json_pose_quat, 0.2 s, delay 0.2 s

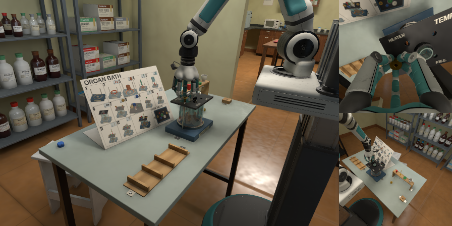R 447 126 188, 0 0 -100, -99 -11 0, 24, tips 0 -19 147, 18 -6 146, 12 17 147, -12 16 147, -18 -6 146. Base. Camera 119 1001 552, 37 -82 -43, -90 -43 5
{"arm": {"position": [0.447, 0.126, 0.188], "rotation": [0.001, 0.745, -0.667, 0.000], "gripper": 0.024, "thumb": [0.000, -0.019, 0.147], "index": [0.018, -0.006, 0.146], "middle": [0.012, 0.017, 0.147], "ring": [-0.012, 0.016, 0.147], "little": [-0.018, -0.006, 0.146]}, "base": [0.000, 0.000, 0.000]}

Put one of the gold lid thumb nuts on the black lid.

{"arm": {"position": [0.447, 0.126, 0.180], "rotation": [0.001, 0.745, -0.667, 0.001], "gripper": 0.009, "thumb": [0.000, -0.008, 0.141], "index": [0.003, -0.001, 0.138], "middle": [0.003, 0.003, 0.138], "ring": [-0.002, 0.002, 0.138], "little": [-0.005, 0.000, 0.139]}}
